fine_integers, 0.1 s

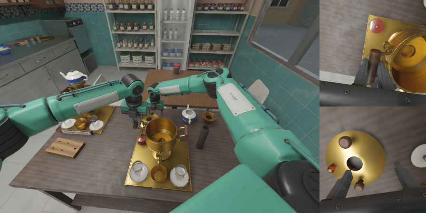R 725 -315 805, 1 0 -100, -71 -70 -1, 84. L 557 -136 974, 2 4 -100, -53 -85 -4, 19. Base. Head -27 40. Camera 132 -41 1434, 68 -35 -65, -46 -89 0
72530,-31475,80509,-28883,12147,-123,8356,55668,-13589,97413,-29795,8567,-183,1861,0,0,0,-4799,6996

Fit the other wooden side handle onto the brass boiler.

72546,-31456,80506,-28886,12150,-121,8356,55684,-13650,96967,-29800,8568,-184,761,0,4,2,-4793,6996
